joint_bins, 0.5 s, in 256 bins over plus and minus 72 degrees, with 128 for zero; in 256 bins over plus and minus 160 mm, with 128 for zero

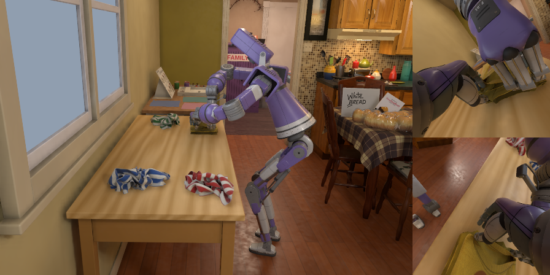R joints 125 0 -108 96 99 -55 -14, 370 138 868, 9 -32 -94, -26 90 -34, 20, tips 15 29 124, 21 64 125, 4 64 125, -12 64 122. L joints 61 73 -54 112 129 -22 -68, 474 178 867, 26 -41 -87, -48 73 -49, 20, tips 15 -29 125, 21 -64 125, 4 -64 126, -13 -64 122. Torso joints 392. Base. Camera -303 2122 1450, 32 -90 -30, -94 -35 2

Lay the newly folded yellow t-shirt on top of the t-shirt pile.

122 129 133 131 123 141 134 73 128 126 128 128 128 128 128 130 128 128 130 128 144 137 119 132 100 113 163 72 128 128 128 128 126 128 128 126 128 128 127 128 128 128 128 128
